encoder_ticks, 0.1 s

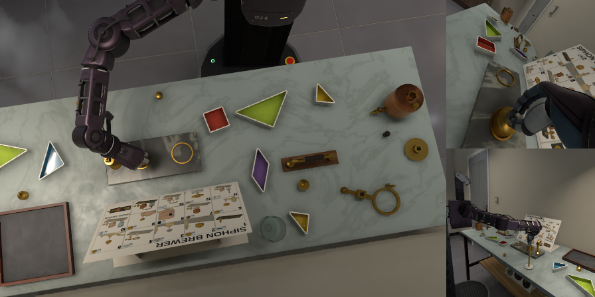R joints 70 66 -76 61 123 -74 -83, 492 -389 80, 2 1 -100, 36 93 1, 14, tips 13 24 105, 20 52 105, 5 50 103, -9 34 55, -18 32 50. Torso joints 629. Base. Camera 677 -135 1266, -18 0 -98, -1 100 0
2842,2799,1181,2745,3445,1209,1105,14,13,24,105,20,52,105,5,50,103,-9,34,55,-18,32,50,629,0,0,2048

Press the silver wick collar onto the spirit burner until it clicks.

2850,2804,1183,2754,3437,1196,1119,0,15,48,96,18,41,101,4,44,101,-9,34,52,-17,33,48,629,0,0,2048
